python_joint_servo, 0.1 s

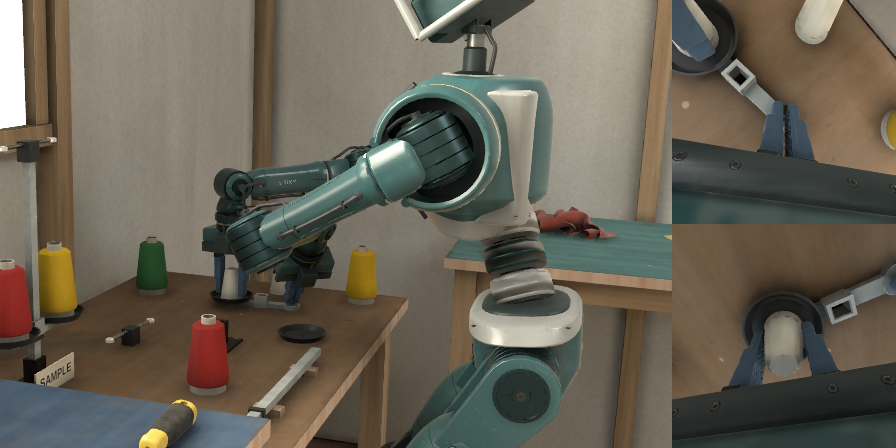R joints 61 32 -72 83 -114 88 144, 507 -168 34, 0 1 -100, -99 12 1, 39. L joints 59 0 -95 92 34 -62 48, 384 -181 27, 35 -45 -82, -79 -61 0, 5. Torso joints 353. Base. Camera -166 1551 550, 25 -95 -20, -96 -27 4
right.servo_j([1.057, 0.559, -1.252, 1.443, -1.988, 1.536, 2.509])
right.gripper.move(0.039)
left.servo_j([1.028, 0.007, -1.653, 1.604, 0.586, -1.081, 0.840])
left.gripper.move(0.005)
torso.move(0.353)
base.move(0.000, 0.000, 0.000)

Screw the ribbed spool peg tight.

right.servo_j([1.054, 0.555, -1.246, 1.440, -1.993, 1.538, 2.559])
right.gripper.move(0.054)
left.servo_j([1.027, 0.006, -1.653, 1.605, 0.590, -1.081, 0.839])
left.gripper.move(0.000)
